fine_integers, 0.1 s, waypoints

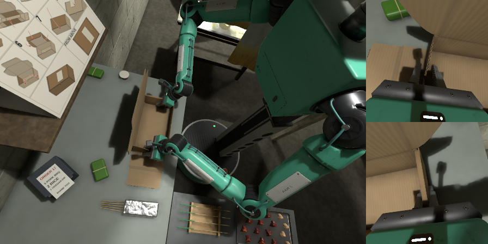R 504 -148 28, 47 -13 -87, -27 -96 -1, 9. L 591 120 29, 55 -15 -82, -27 -96 -1, 30. Base. Camera 635 343 876, -26 -38 -88, -96 15 23
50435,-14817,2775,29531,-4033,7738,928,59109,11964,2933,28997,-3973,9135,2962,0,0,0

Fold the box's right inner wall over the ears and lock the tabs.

50479,-15038,1603,29400,-4123,7810,0,55303,13549,6933,28995,-3959,9134,2962,7,-9,-5
